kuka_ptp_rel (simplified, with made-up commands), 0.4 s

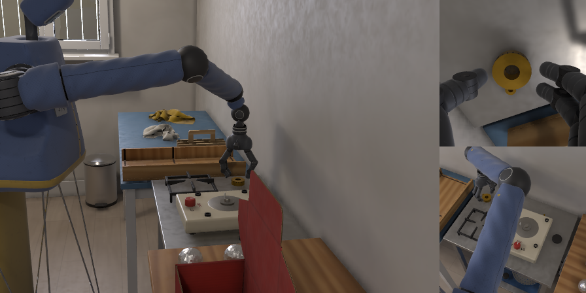R joints 101 -19 -119 65 -64 23 8, 754 357 49, 0 0 -100, -98 20 0, 65, tips 0 -44 176, 15 44 178, -15 44 178. Torso joints 688. Camera 776 -1633 768, -5 96 -29, 100 6 3

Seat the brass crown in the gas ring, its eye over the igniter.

PTP_REL {A1 -1.90, A2 -0.02, A3 0.14, A4 -0.90, A5 -0.31, A6 -1.59, A7 -0.81}
GRIP(67.5)
SET_thumb({thumb_x 0.0, thumb_y -4.8, thumb_z 1.1})
SET_index({index_x 0.0, index_y 3.3, index_z 1.1})
SET_middle({middle_x 0.0, middle_y 3.1, middle_z 0.6})
